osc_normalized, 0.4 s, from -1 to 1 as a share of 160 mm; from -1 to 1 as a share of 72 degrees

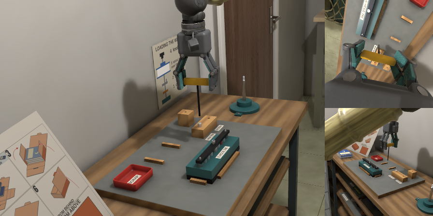R 661 -110 214, -1 0 -100, 99 11 0, 79. Base. Camera 191 883 568, 48 -80 -36, -87 -48 -10

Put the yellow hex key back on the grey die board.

[0.313, -0.356, -0.016, 0.002, -0.005, -0.621, -0.24, 0.000, 0.000, 0.000]
